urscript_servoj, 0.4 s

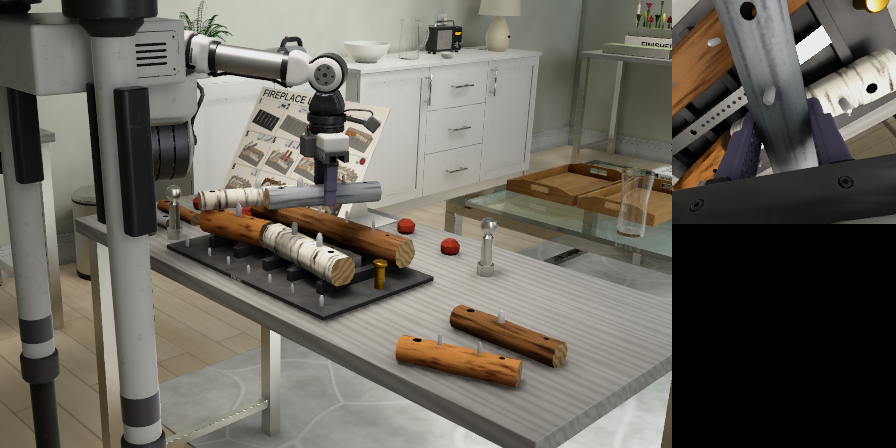R joints -72 105 88 123 76 84 -28, 633 65 156, -1 -1 -100, -38 -93 1, 39. Torso joints 596. Base. Camera -352 -1015 565, 65 70 -30, 73 -68 2
servoj([-1.2612, 1.8271, 1.5299, 2.1460, 1.3209, 1.4650, -0.4891])
rq_move(166)
set_torso([0.596])
set_base([0.000, 0.000, 0.0000])

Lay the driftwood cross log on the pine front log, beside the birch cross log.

servoj([-1.4120, 1.7820, 1.5438, 2.0164, 1.3636, 1.5072, -0.0497])
rq_move(254)
